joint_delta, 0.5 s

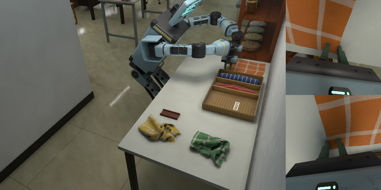R joints 131 1 -104 62 102 -81 -31, 597 17 813, 1 0 -100, 100 0 1, 26. L joints 134 35 -108 83 100 -79 -45, 602 222 813, 0 0 -100, -100 1 0, 25. Torso joints 299. Base. Camera 811 -1714 1825, -41 69 -60, 88 47 -7

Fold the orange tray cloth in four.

R498499499499499501500497 L497500499500498503501497 B500500500
